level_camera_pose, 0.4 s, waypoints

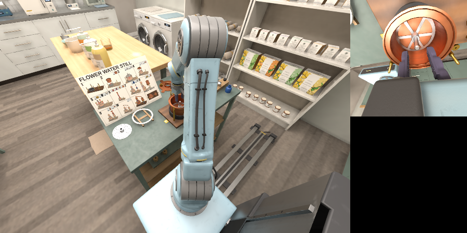R 13 510 585, 1 100 0, 76 -1 65, 35. Base. Camera 643, 0 75 66, 100 0 0
R503628396501600500576499565035 B500500500

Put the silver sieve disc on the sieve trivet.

R468628382501600500576499565035
